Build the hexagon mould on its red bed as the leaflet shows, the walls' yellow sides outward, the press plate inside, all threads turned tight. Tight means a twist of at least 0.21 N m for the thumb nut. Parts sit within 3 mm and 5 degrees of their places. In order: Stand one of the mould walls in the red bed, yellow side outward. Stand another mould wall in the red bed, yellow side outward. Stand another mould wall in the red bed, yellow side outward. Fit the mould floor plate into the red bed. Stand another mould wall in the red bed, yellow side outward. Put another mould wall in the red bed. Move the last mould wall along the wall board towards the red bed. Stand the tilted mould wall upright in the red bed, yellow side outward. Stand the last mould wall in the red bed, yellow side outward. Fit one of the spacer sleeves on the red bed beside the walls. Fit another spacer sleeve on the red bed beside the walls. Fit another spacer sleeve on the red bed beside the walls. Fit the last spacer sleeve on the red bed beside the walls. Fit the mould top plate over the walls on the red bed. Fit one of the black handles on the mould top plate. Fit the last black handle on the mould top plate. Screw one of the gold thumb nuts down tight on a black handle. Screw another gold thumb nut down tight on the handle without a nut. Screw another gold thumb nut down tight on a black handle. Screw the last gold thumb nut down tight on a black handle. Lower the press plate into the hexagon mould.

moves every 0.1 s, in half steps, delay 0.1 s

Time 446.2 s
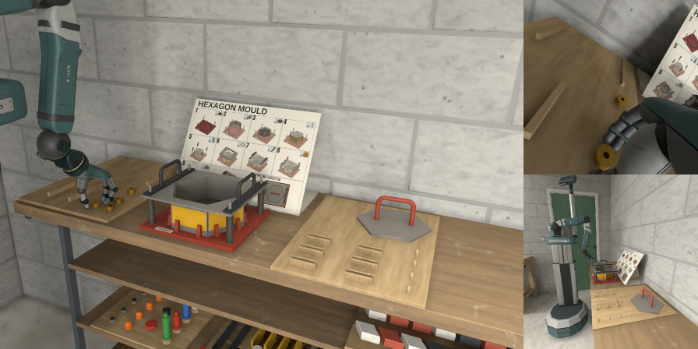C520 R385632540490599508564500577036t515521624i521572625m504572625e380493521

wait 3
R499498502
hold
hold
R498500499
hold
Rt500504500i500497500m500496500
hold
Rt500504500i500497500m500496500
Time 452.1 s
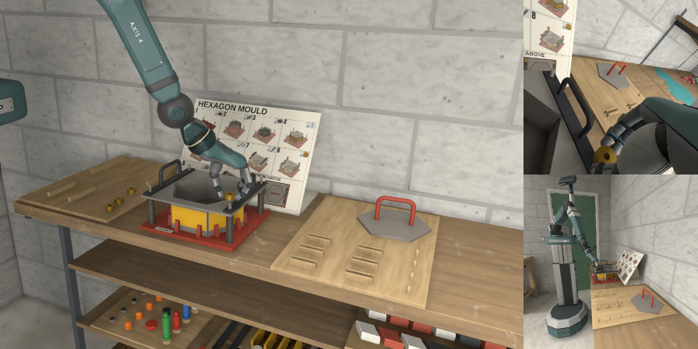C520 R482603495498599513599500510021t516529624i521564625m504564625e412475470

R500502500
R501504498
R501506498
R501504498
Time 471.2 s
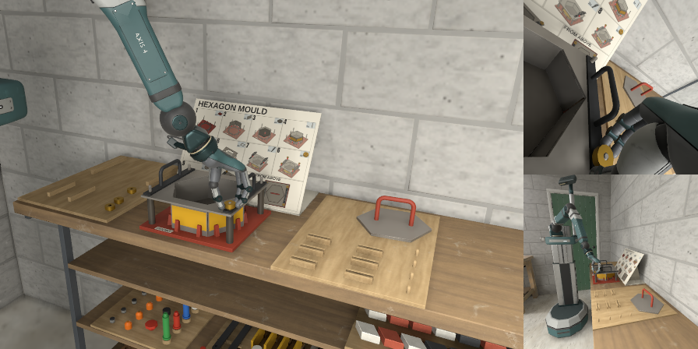C520 R483609494507599487588500547023t515525624i521565625m504561626e414479472

Rt502526492i499484495m501493496
Rt503528490i499482494m501491496
hold
R500500497508510503500m500491496
R501500496516524505500t503527490i499483494m500490496
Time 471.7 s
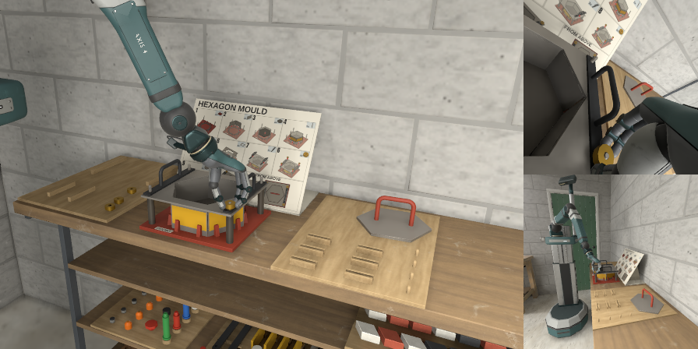C520 R482609494506599488589500545019t515528624i521563625m504561625e414479472

R502500494522534507500t504531488i499480492m500489495
R503500492525538507500t505535485i499478491m501487494
R503500490527538508500t507537484i498477490m501486494
R502500491525538507500
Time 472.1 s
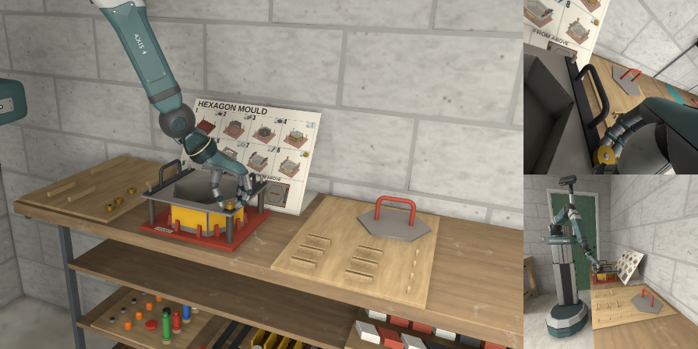C520 R483609494501600505598499521018t513528624i522561625m504562625e415480471

R502500491518526506500
R500500487508514503500
hold
hold
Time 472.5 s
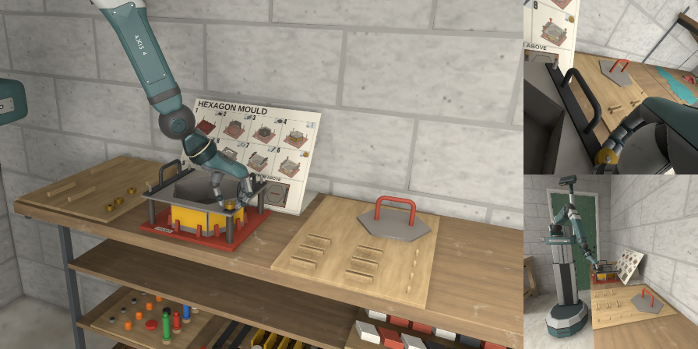C520 R483609495499599513599500510019t514528624i517561624m504562625e415480470

Rt504526491i503485494m500491496
R500500487498500499500t501506499i501496499m500498499
R498500489490488497500t499498500i499502500m500501500
R498500493481474496500t499497500i498503500m500504500
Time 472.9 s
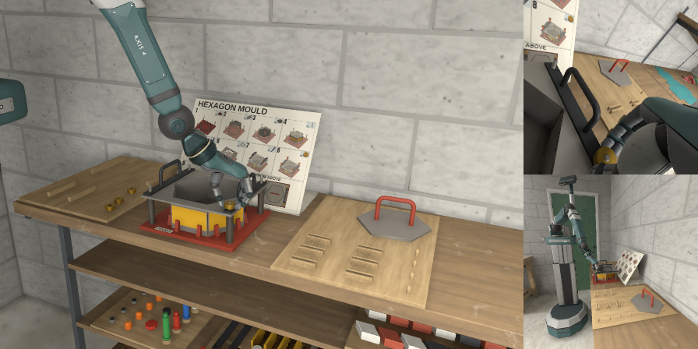C520 R483609494500599510599499513022t515526624i518564625m504562625e415480470

R497500500475464493500t498494499i498505499m500508500
R496500505475462493500t499496500i501506500
R497500508475464493500t501498500i502507500
R499500504478466493500t501501500i502502500
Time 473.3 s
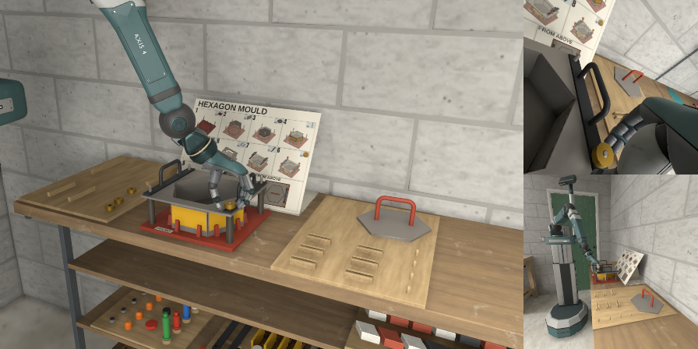C520 R482609494504600493593499537034t514522624i518571625m504570625e414480471

R499500504485478494500i503500500
R500500500
hold
Ri501499501
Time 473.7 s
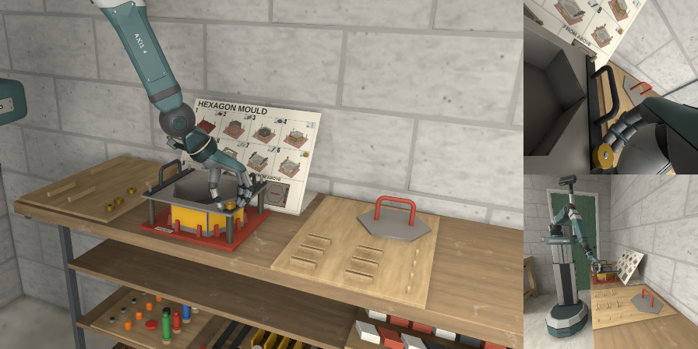C520 R483609494507599487589499546033t515523624i521571625m504570625e414480472

Rt501504501i501497501m500496501
Ri500497500m500496500
R497502500502502501500t500504500i500495500m500495500
R498502499510516503500t500505500i500494500m500494500
R501500496522530504500t500501500
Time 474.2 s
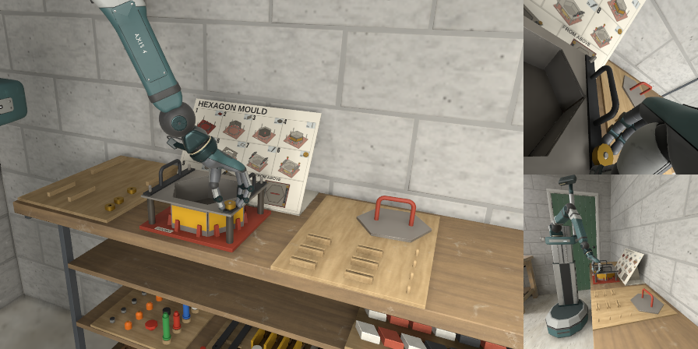C520 R482609494507599488589499545025t515526625i521567625m504566625e414479472

R502500494528538503500i500494500m500495500
R500500493529540505500t501503499i500498499m500499499
R500500493529540505500t503518495i499490497m501495498
R499500492530538503500t504532488i499482493m501490495
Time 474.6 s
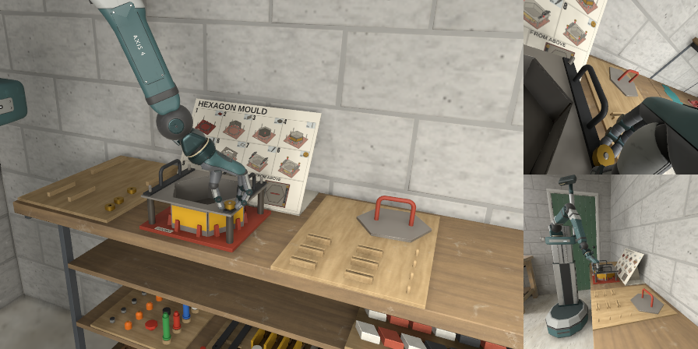C520 R482609494503600507598496520022t514527625i521564626m504563626e415480470

R499500492530538503500t504532487i499480492m501489495
R500500490530538503500t505531488m500488495
R500500490532538504500t507534485i497478490m501487494
R500500490530536503500t509537483i497476489m501486494
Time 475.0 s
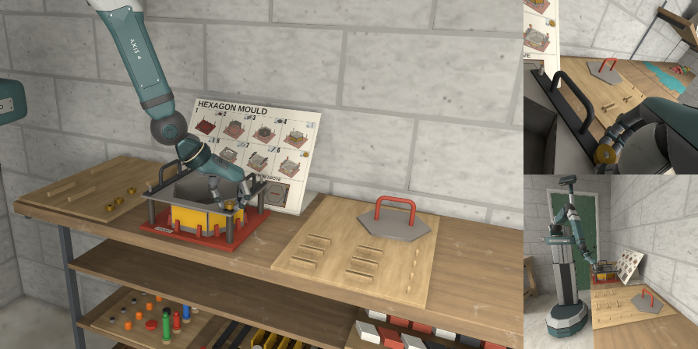C520 R482609494505596527600497492017t511530624i523563625m504562625e415480469

R502500491519524502500i497475489
hold
Rt511535483i490480490m500485493
hold
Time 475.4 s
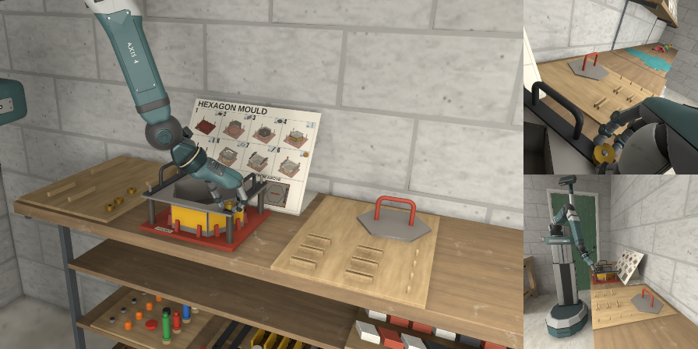C520 R482609493508593537598500478013t511531623i531558624m504562625e416481469

R504498498501500498500t509528489i489482491m500489496
Rt503510498i495494498m501497499
Rt500499500i501501500m501502500
Rt500497500i502502500m501504500
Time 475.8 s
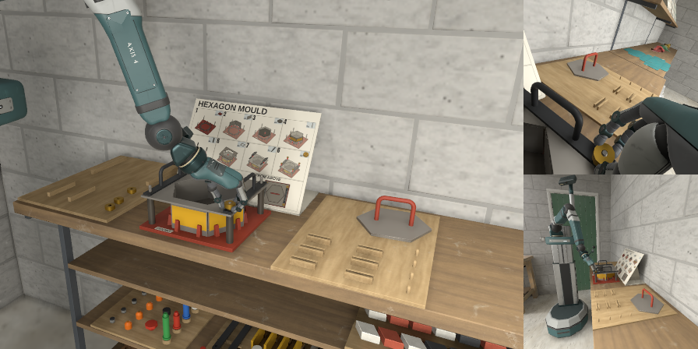C520 R482609493508593537598500478016t511529624i531559624m504562625e416481469

Rt500496499i503504499m500506500
Rt502494500i497511500m500507500
Rt504494500i493510501
Rt504497501i491506502
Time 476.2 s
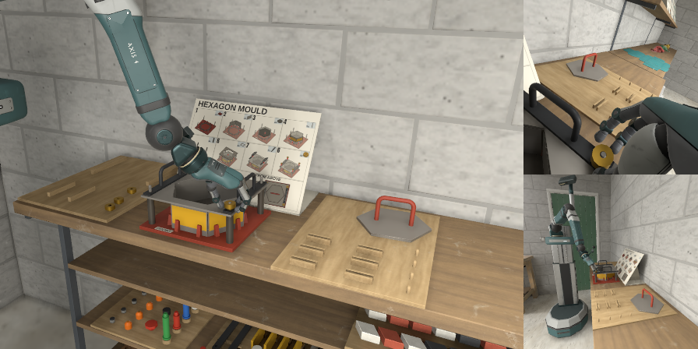C520 R483609493509593537598500478031t513523624i530569624m504569625e416481468

R499498502497498500500t502500501m500501501
R500498503487484500500i496500500
R501498506475472496500i497500499
R501498506471464495500i498500500
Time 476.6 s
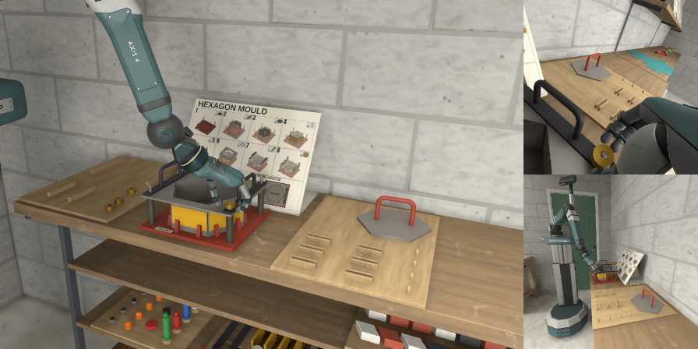C520 R483609493506595530599497488032t515523625i522570625m504570626e415480469

R499498504468462496500
R501498506468462496500
R500500507470462497500
R500500507470462497500
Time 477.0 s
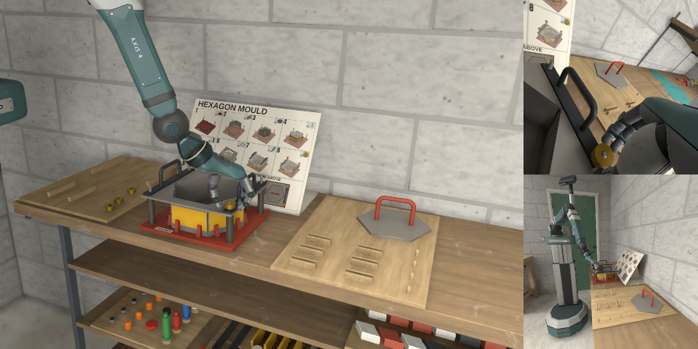C520 R483609494503600509599495516032t515523625i522570626m504570626e415480470

R498500506470460497500
R498500506471460495500
R498500506474464495500
R499500504484476498500
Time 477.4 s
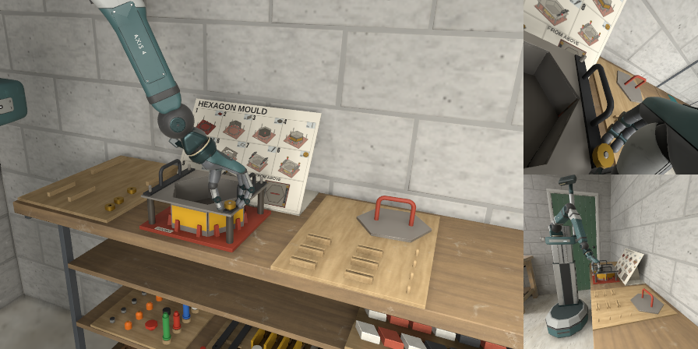C520 R483609494507599490590498543032t515523625i521570626m504570626e414479472

hold
hold
R498502499500500500500
Ri499500500
Rt500506500i500494500m500494500
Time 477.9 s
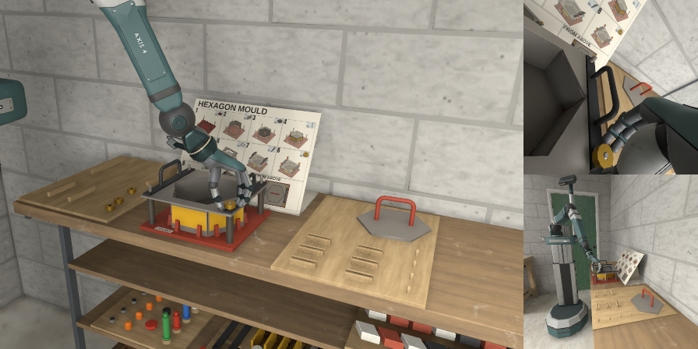C520 R482609494508599487588499547032t515523625i521570626m504570626e414479472

R500502500
Rt500506500i500493500m500494500
Rt500500499i500493500m500494500
Ri500493499m500494499
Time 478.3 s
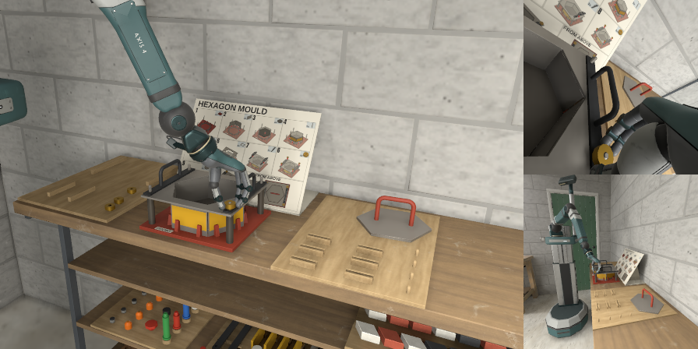C520 R482609494508599487588499547022t515527625i521565626m504563626e414479472

Ri500498499m500494499
Rt501510498i500493498m500498499
Rt503526493i499484495m500494497
Rt504538485i499475490m500490495
Rt505539483i498473488m501487494
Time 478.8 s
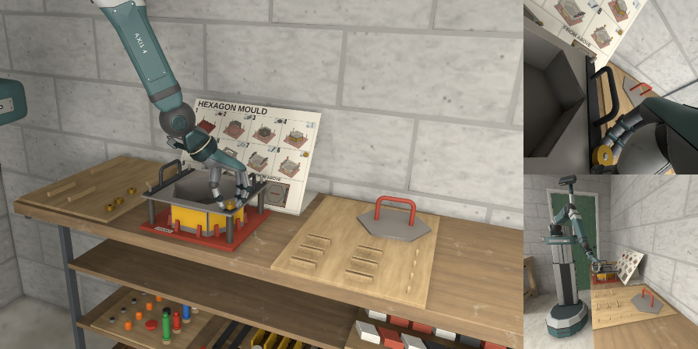C520 R483609494508599487588499547018t515528624i522563626m504560625e414479472

R498502499502502501500t505539482i495473487m501487494
R502502497510516503500t506538482i491477489m501485493
R503502492522530504500t508538482
R503500490529538505500t510538482
